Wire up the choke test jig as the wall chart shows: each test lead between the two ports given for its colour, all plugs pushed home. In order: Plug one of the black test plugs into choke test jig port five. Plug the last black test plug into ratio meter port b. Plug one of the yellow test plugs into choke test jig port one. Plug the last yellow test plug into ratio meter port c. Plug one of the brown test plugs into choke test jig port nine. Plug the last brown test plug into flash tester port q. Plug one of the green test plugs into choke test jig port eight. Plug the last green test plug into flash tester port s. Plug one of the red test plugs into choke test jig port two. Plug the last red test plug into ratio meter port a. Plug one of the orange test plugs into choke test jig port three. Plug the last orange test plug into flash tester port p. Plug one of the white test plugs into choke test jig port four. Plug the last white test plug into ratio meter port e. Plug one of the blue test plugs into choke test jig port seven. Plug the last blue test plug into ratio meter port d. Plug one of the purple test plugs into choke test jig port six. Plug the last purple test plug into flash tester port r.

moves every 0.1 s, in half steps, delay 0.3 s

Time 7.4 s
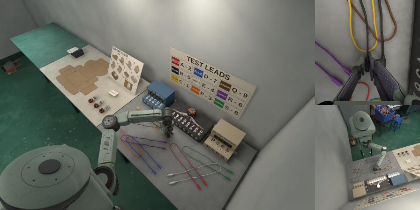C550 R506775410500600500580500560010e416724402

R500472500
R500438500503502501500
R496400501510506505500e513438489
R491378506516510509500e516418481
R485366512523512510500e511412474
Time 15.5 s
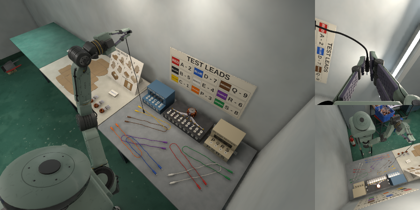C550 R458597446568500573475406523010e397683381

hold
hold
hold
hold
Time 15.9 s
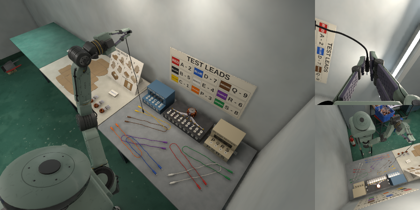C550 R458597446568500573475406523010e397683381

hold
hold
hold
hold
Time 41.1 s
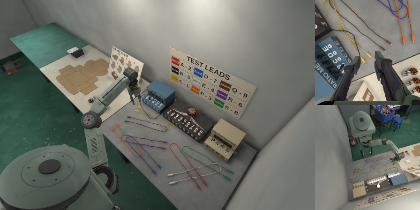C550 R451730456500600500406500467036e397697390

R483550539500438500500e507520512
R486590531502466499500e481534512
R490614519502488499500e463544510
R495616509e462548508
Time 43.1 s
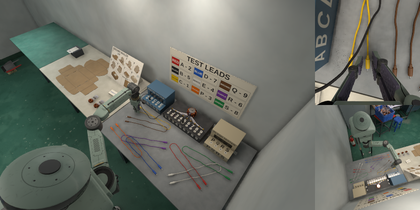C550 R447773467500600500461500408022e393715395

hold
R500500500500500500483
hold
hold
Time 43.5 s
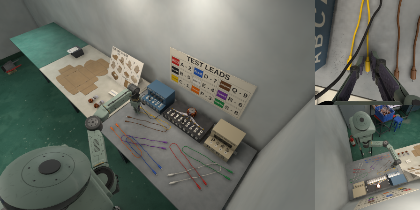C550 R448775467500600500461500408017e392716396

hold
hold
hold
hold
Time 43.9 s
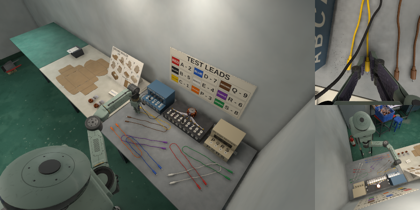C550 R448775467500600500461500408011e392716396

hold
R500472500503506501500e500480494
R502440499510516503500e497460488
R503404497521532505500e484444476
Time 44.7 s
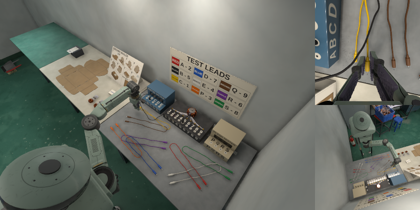C550 R448759467499599512445509417010e391709393

R531374469534562510500e477482481
R532374462535566512500e479480478
R533382459533564513500e484492487
R541380456534566515500e489492489
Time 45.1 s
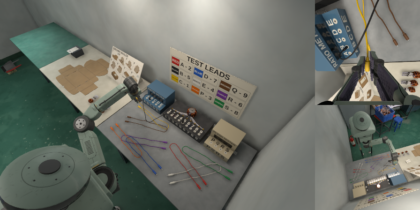C550 R453732462503593535414520453010e385703387

R541384456536564514500e493484488
R542382453536566514500e494480485
R541384452536564514500e505498502
R543384451539562512500e512502508
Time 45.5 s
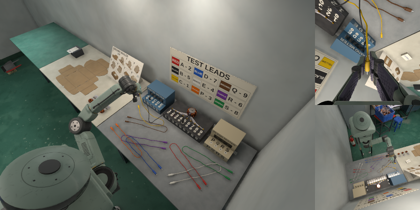C550 R461705453516583554401517504010e381700384

R542386453542560514500e511490500
R543380451545558517500e513478495
R543384451548554518500e526484505
R543384451552550518500e535490512
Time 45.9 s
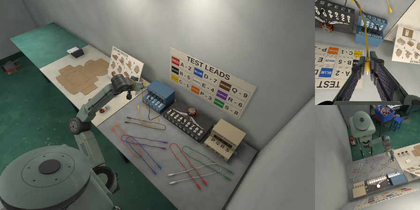C550 R469680443536568563414499551010e382698383

R544382453555548519500e538484509
R543380451559542520500e545482510
R543380451564536520500e555484513
R542384453565528517500e561486513
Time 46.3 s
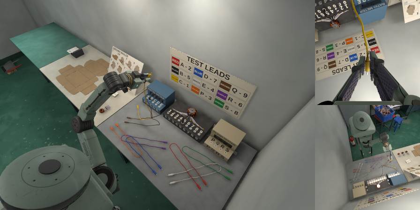C550 R478655432554551567442465573010e387694384

R540384454566522515500e559484507
R538388455565514513500e555484504
R535396458562508510500e559488507
R527424470546502503500e550496508
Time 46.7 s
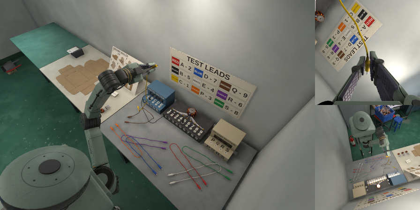C550 R487629421566528570467427560010e398689386

R520448479532500500500e532498505
R509476490517498500500
R503492497
hold
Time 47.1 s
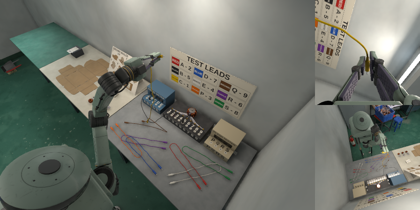C550 R494610413569504573475407528010e410686386

hold
hold
hold
hold
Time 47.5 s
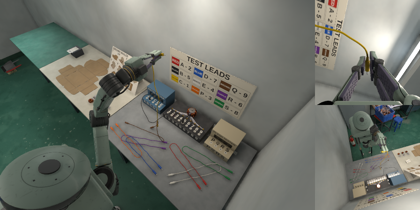C550 R494608412568500573475406523010e411686386

hold
hold
hold
hold
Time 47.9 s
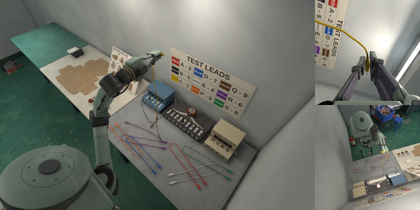C550 R494608413568500573475406524010e411686387

hold
hold
hold
hold
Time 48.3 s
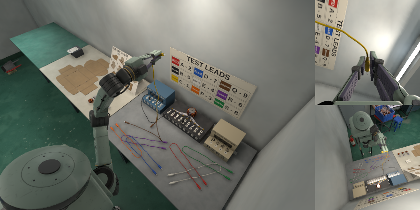C550 R494608413568500573475406524010e411686387

hold
R500490500503500497500
R496444495521500481500
R489390487540500465500
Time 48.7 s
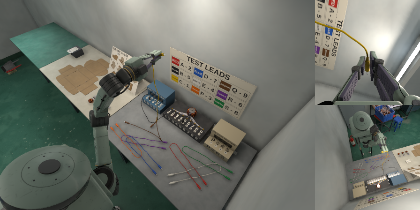C550 R494608413568500573475406524010e411686387

R470346469555500448500
R452328448564500438500e514510507
R437342432566500439500
R435376427559500447500
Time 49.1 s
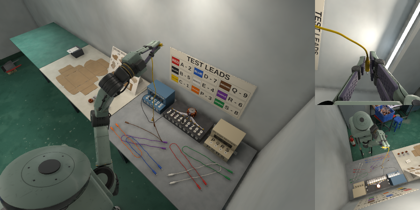C550 R493596412567482572463408510010e413686387

R447420441543500462500
R463456461528500474500
R479480480
R493494494505500496500
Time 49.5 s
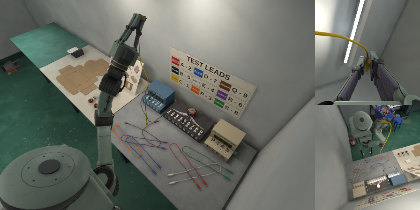C550 R480561397546426549427437473010e417687388

hold
hold
hold
hold
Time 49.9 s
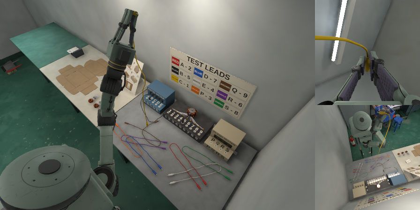C550 R477558393540418542423446467010e420689389

hold
hold
hold
hold
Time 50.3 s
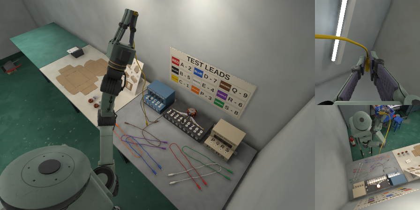C550 R477558393540418542423446467010e420689390

hold
hold
hold
hold
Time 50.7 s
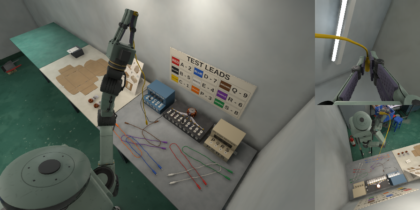C550 R477558393540418542423446467010e420689390

hold
hold
hold
hold
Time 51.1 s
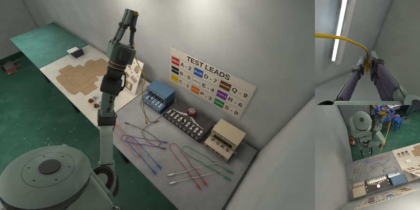C550 R477558393540418542423446467010e420689390

hold
hold
hold
hold
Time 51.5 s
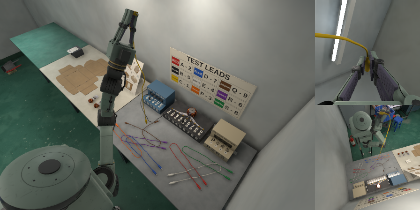C550 R477558393540418542423446467010e420689390

hold
hold
hold
hold
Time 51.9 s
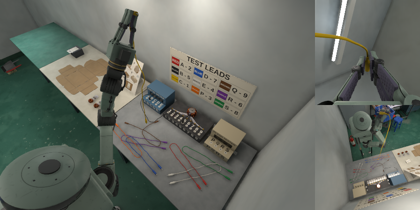C550 R477558393540418542423446467010e420689390

hold
hold
hold
hold
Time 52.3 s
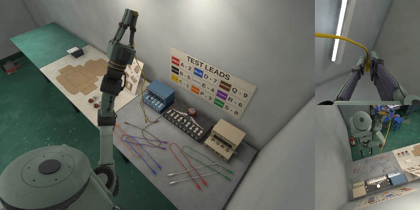C550 R477558393540418542423446467010e420689390

hold
hold
hold
hold
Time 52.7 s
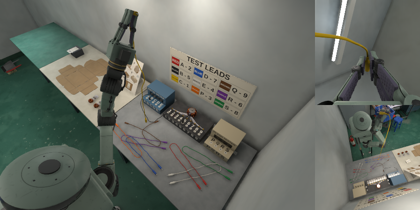C550 R477558393540418542423446467010e420689390

hold
hold
hold
hold
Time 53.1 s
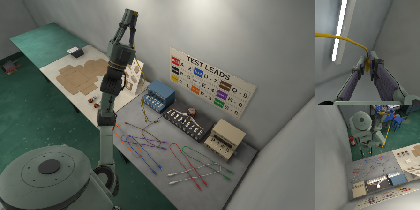C550 R477558393540418542423446467010e420689390

hold
hold
R498502501
R486522508
R472546515495498504500
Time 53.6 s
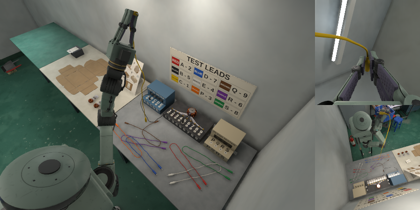C550 R477558393540418542423446467010e420689390

R453576527482492516500
R440598534468484528500
R435610536454480537500
R436612538443478542500
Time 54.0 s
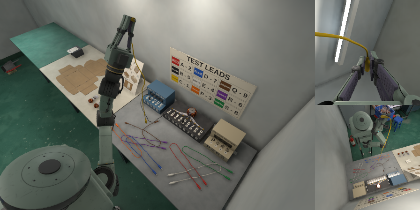C550 R473565396541421545425443468010e417693392

R437614538439476541500e417470453
R439614537438474539500e434468453
R447620540442474533500e453476463
R464622544449474524500e470492479
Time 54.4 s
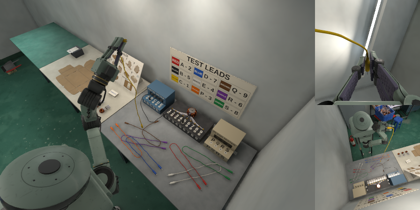C550 R460586403549448570444420479010e396696389

R487624548465474516500e476518499
R509620550483474511500e481536512
R535614551498478518500e487540516
R558608550505482530500e494530513
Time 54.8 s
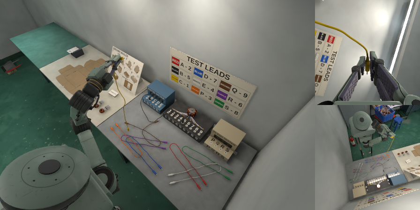C550 R449615413538495592467406509010e384693382

R572602547510484541500e503514507
R578598545510488548500e509504505
R579596542510494552500e509500505
R576598541510500558500e508498503
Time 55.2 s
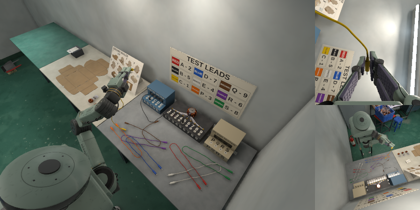C550 R455636422525500597478403506010e381701385

R573600538512504562500e503500503
R570606537512508564500e504506505
R567608534514512563500e512530519
R564610533515514565500e509530518
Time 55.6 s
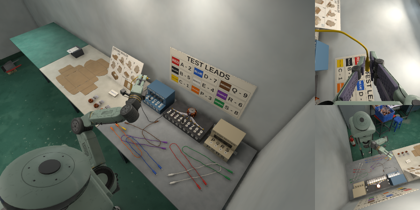C550 R474660433518501598523403497010e383701386

R564616533517516566500
R559614530519516564500
R556614527518518562500e507534517
R556618527520520561500e510538520
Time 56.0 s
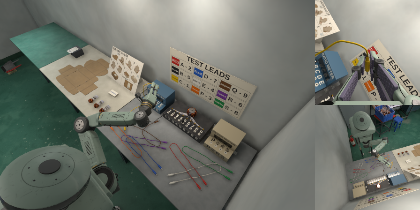C550 R488684440525500597564425483010e385705388

R551620527521520554500e510526513
R544620524521518548500
R538628520519516544500
R529626514517514536500
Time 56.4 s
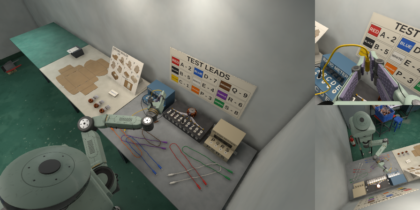C550 R499706446536501593585459468010e387710391

R518622508512510525500
R510610503505506513500
R503582501
R500558500501502502500
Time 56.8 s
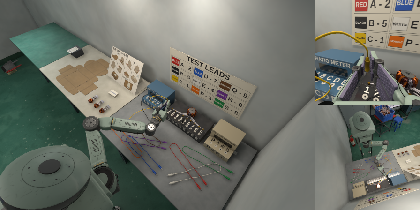C550 R507733450546500589588493454010e390716394

R499526498e505508502
R499508498e504496500
Re500498500
hold
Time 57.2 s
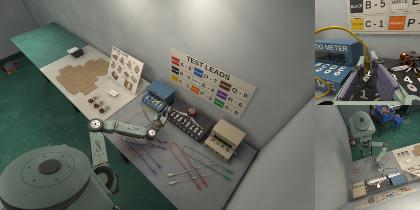C550 R508753450549501587587500451010e391726397

hold
hold
R498504501
R496508501
R498512501
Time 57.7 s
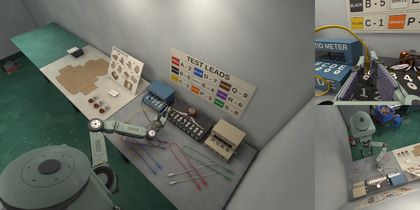C550 R508753450549501587587500451010e391726397

R500512500
R500512500
R500512500
R500516500
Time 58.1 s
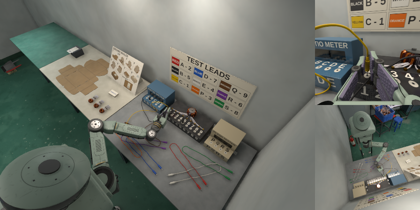C550 R508755450549501587587500451010e391727397

R501516502
R501518502
R501516502
R501520502
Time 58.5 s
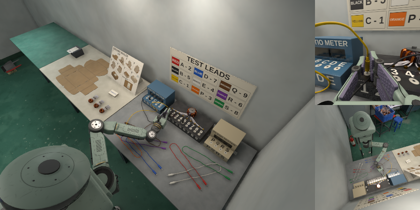C550 R508756450549500587587500451010e391729397

R501522502
R501524502
R501524502
R501518502
